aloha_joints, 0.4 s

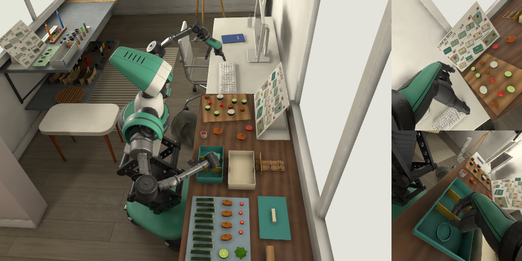R joints 53 78 -56 121 114 -64 -65, 362 -196 899, 2 7 -100, -10 99 7, 13, tips 15 33 125, 24 61 125, 6 61 125, -10 40 66, -21 39 59. L joints 84 107 -43 113 107 -82 2, 369 441 1172, 0 1 -100, -98 18 0, 72, tips 15 12 123, 15 -105 124, 6 -44 75, -10 -40 67, -21 -38 60. Torso joints 243. Base. Camera 475 -1284 2214, -11 72 -69, 99 9 -7
[1.462, 1.863, -0.747, 1.969, 1.861, -1.438, 0.031, 0.75, 0.015, 0.012, 0.123, 0.015, -0.105, 0.124, 0.006, -0.044, 0.075, -0.010, -0.040, 0.067, -0.021, -0.038, 0.060, 0.924, 1.366, -0.975, 2.114, 1.987, -1.117, -1.142, 0.13, 0.015, 0.033, 0.125, 0.024, 0.061, 0.125, 0.006, 0.061, 0.125, -0.010, 0.040, 0.066, -0.021, 0.039, 0.059, 0.243, 0.000, 0.000, 0.000]

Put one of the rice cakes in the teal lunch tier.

[1.470, 1.895, -0.822, 1.963, 1.927, -1.370, -0.038, 0.68, 0.015, 0.008, 0.124, 0.015, -0.096, 0.126, 0.006, -0.044, 0.075, -0.010, -0.040, 0.066, -0.022, -0.039, 0.059, 0.952, 1.393, -0.941, 2.132, 2.021, -1.146, -1.107, 0.14, 0.015, 0.033, 0.125, 0.024, 0.061, 0.125, 0.006, 0.061, 0.125, -0.010, 0.040, 0.065, -0.021, 0.039, 0.059, 0.243, 0.000, 0.000, 0.000]
